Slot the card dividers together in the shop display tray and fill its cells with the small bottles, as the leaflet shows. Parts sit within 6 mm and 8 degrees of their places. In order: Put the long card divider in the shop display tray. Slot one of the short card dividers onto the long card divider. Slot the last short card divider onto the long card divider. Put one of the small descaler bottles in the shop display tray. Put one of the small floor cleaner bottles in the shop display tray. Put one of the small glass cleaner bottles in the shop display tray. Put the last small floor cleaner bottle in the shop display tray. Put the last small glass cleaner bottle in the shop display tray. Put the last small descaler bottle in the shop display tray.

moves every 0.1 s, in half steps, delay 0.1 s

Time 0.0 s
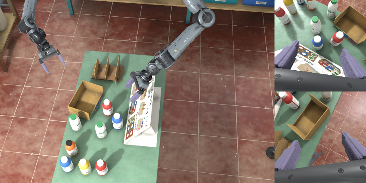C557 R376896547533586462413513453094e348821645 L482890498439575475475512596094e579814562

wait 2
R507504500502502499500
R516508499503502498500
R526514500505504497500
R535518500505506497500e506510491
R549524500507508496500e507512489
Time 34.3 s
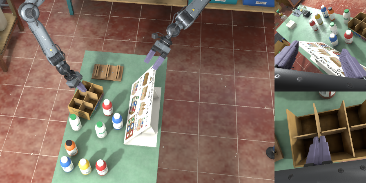C557 R412942537547587482463500407002e353816580 L511858522444555438461548578094e601804619

R500512500
R499506498
hold
hold
R500500500500500500526
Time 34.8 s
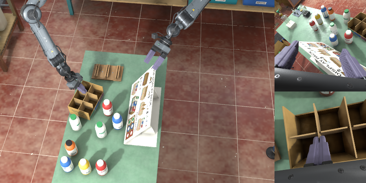C557 R411944536547587482463500407002e355819581 L511858522444555438461548578094e601804619

hold
hold
hold
hold
hold
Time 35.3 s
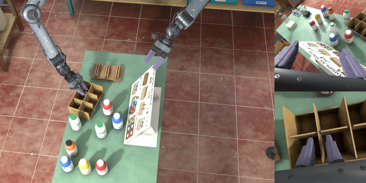C557 R411944536546587482463500407028e355819581 L511858522444555438461548579094e601804619

hold
hold
R502478499500500500524
R505454497
R518446484498510501500
R539448471501520502500e498472485
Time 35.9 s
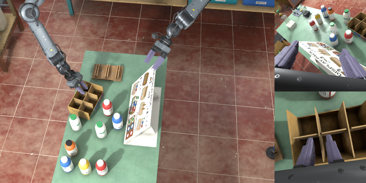C557 R412939536546587482463500407028e352815580 L511858522444555438461548578094e601804619

R561456458502528503500
R574464445502532503500
R580470444502534503500
R580470444503534505500
R579470442503534505500
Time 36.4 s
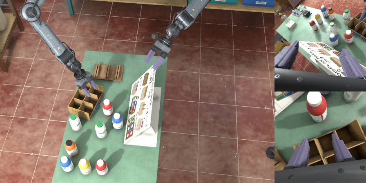C557 R429928524538588472440500420052e358812574 L511859522444555438461548578094e600804619

R574472445502532503500
R559480459503526501500
R540486473503518501500
R519492486501510502500
hold
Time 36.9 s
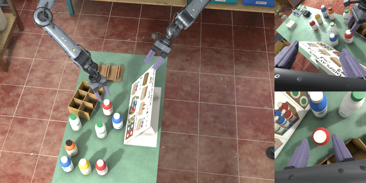C557 R446921512528590466421501438052e374815567 L511858522444555438461548578094e600804619

hold
hold
R506518494
R510536489
R509540495
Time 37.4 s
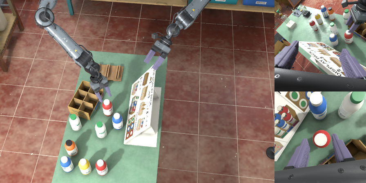C557 R447923510526590465420500440052e376815567 L511858522444555438461548578094e600804619

R502536499
R497528499
R500518500
R500510500
hold
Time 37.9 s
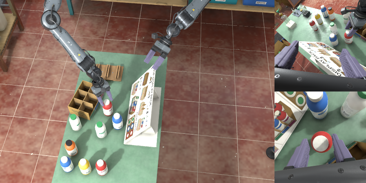C557 R448931510527590465420500439052e382820568 L511858522444555438461548579094e600804619

R500500500
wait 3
R500500500500500500460
R500500500500500500460
R500500500500500500460
hold
hold
R500500500500500500460
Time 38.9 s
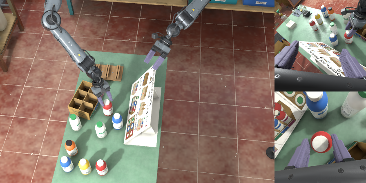C557 R448932510527590465420500439042e382821568 L511858522444555438461548579094e601804619

R500500500500500500490
R500500500500500500490
R500500500500500500490
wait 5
R498476501
R496448505
R485422509500502500500
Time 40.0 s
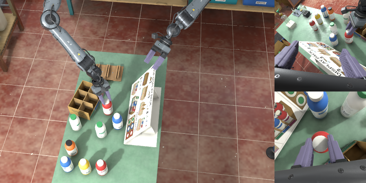C557 R448928510526590465420500439034e381820568 L511859522444555438461548579094e601804619

R474408523500504500500
R464412534499506498500e426450506
R458430542e427454515
R448454553500504500500
R437474562
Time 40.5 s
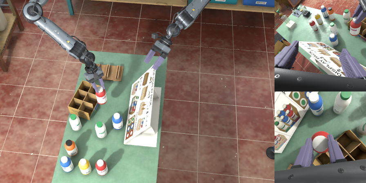C557 R439907519525590464418500442034e363807569 L511858522444555438461548579094e600804619

R430490569502504499500
R425496572502506499500
R426500574500504500500
R431500568500504500500
R445500552
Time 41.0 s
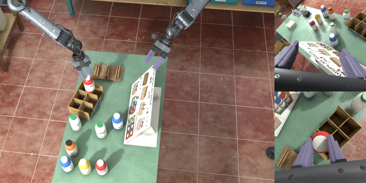C557 R419905538524590463416500446034e342802583 L511858522444555438461548579094e600804619

R462500537500502500500
R481498519
hold
hold
hold
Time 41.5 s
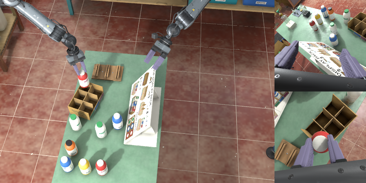C557 R412905545523590463415500447034e334800591 L511858522444555438461548579094e600804619

hold
R499510498
R499524498
R500538500
R500546500
R500560500e520526487
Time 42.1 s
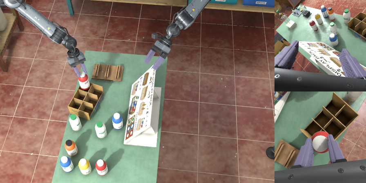C557 R412909545523590463415500447034e336803590 L511858522444555438461548579094e600804619

R500572500
R498566501
R498554501
R497536499
R500522500
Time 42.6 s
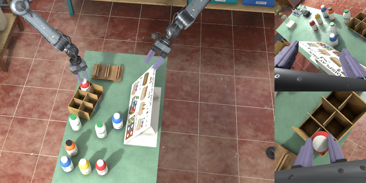C557 R412928545523590463415500447034e342812588 L511858522444555438461548579094e601804619

hold
hold
R498500501
hold
R498502501500500500518
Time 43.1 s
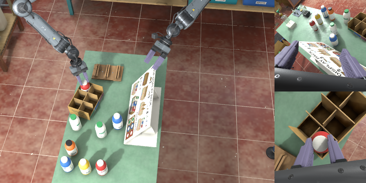C557 R412931545523590463415500447034e344814588 L511858522444555438461548579094e600804619

hold
hold
hold
hold
hold
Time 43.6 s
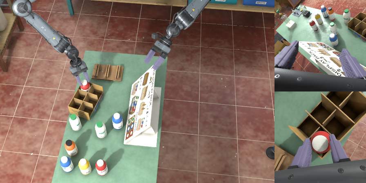C557 R412931545523590462415500447042e343814588 L511858522444555438461548578094e600804619

hold
hold
R502484499
R502468499
R499456498
R500454500
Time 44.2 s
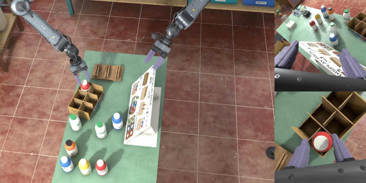C557 R412926545523590463415500447052e342812588 L511858522444555438461548579094e601804619

R500470500
hold
R500500500
hold
B501500501
B503499508
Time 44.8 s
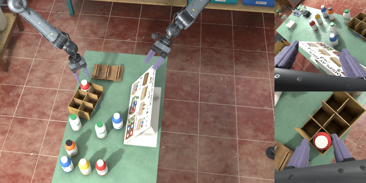C557 R412921545523590463415500447052e339809589 L511858522444555438461548579094e601804619

B506498522
B510496537
B513495551
B516494561
B518494567
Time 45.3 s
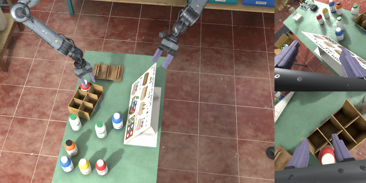C557 R424921534528590466423500437052e345809572 L525858525452555432451548573094e602804630

B519494569
B518494568
B516494562
B514495553
B511496541
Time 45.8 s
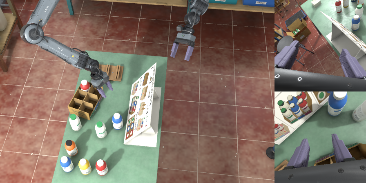C557 R450921519535590473439500421052e366809535 L550858534469555422436548560094e600804656

B507497527
B503499512
hold
hold
hold
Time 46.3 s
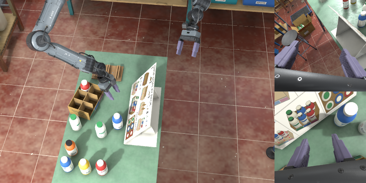C557 R461921516537590476447500415052e376809524 L559858539476555420431548554094e598804665

hold
hold
R490500480500514500500
R479500459500526500500
R472500447500532500500
R471500445500536500500
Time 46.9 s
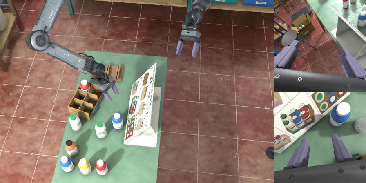C557 R459921511535590473438500421052e375809524 L559858538476555420431548554094e598804665

R470500443500538500500
R470500443500538500500
R470500443500538500500
R471500445500536500500
R473500444500536500500
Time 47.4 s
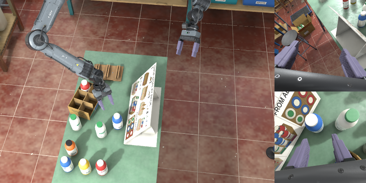C557 R451921497525590464417500445052e374809525 L559858538476555420431548554094e598804665

R470500443501536502500
R470500443501538502500
R472500447498536501500
R476500454498532501500
R479500461500526500500
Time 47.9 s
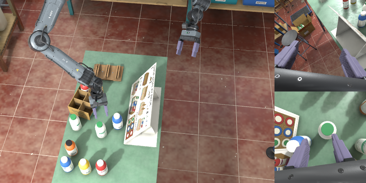C557 R442921480509590457402500480052e377811524 L559858538476555420431548554094e598804665

R488500477500516500500
R496500493
R500500500
hold
R501502497
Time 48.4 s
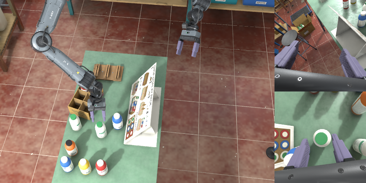C557 R439921475503590456400500493052e379812524 L559858538476555420431548554094e598804665

R501516490
R501532486e523510495
R499538491
R501536497
R498530501
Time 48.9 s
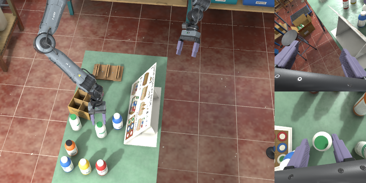C557 R440927472503590456400500493052e382814523 L559859538476555420431548554094e598804665

R500518500
R500508500
hold
hold
hold
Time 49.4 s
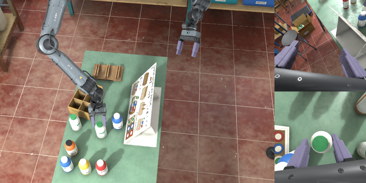C557 R439932472503590456400500493052e385816524 L559858538476555420431548554094e598804665

R500500500500500500460
R500500500500500500460
R500500500500500500460
R500500500500500500460
R500500500500500500465
hold
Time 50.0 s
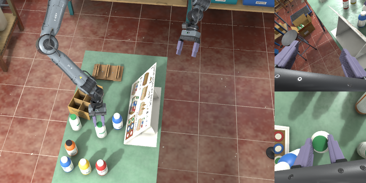C557 R439932473503590456400500493034e385816524 L559858538476555420431548554094e598804665

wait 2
R498478501500496500500
R496454505500492500500
R482434513500488500500
R469426531500482500500
R458426542500480500500
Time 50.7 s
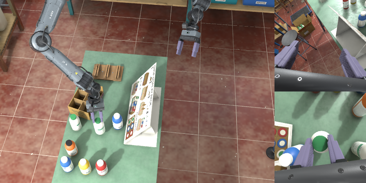C557 R437921475506590457401500485034e378811524 L559858538476555420431548554094e598804665

R454430547500480500500
R450434552500478500500
R446440554500478500500
R442452559500478500500
R440460563500478500500
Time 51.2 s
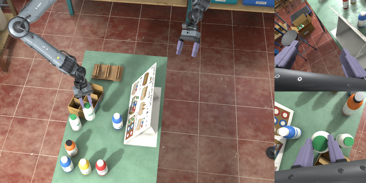C557 R423903489515590459406500466034e354796533 L559858538476555420431548554094e598804665

R438468567500478500500
R436472568500480500500
R438476567500480500500
R441478560500480500500
R455482544500486500500
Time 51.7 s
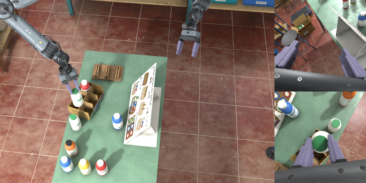C557 R407895506522590462414500449034e336783551 L559858539476555420431548554094e598804665

R468488532500490500500
R486494516
hold
R500498500
hold
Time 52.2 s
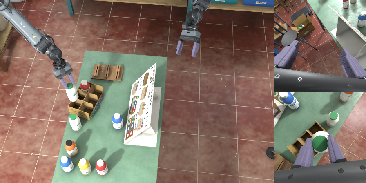C557 R400893514525590464419500442034e332776559 L559858539476555420431548554094e598804665

R499500498
R499510498
R498526501
R498548501
R500564500
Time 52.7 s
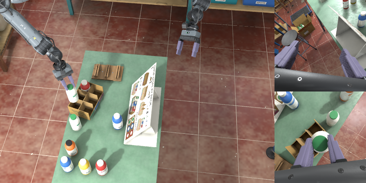C557 R400896513525590464418500442034e333778558 L559858538476555420431548554094e598804665

R500568500
R498568501
R498576501
R501582502e537552461
R501574502e537550465
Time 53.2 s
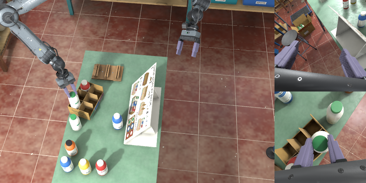C557 R400915513525590464418500442034e339790548 L559858538476555420431548554094e598804665

R499560498e530542477
R497542502e523530484
R498522501e512516493
R501506497e503506498
hold
